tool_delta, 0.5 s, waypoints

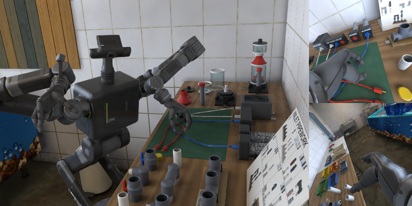R -331 364 899, 53 49 -69, -81 7 -58, 96, tips 15 -12 123, 21 106 124, 4 106 125, -13 107 122, -28 104 102. L 73 579 1210, -1 97 -25, -100 -2 -3, 27, tips 15 -26 124, 24 -67 125, 7 -68 125, -10 -40 66, -22 -39 60. Base. Camera 669, -2 35 94, 100 7 0

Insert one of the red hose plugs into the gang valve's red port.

R500500500500500500500 L474557513501484559499t500500500i500500500m500500500r500500499l501500499 B500500500
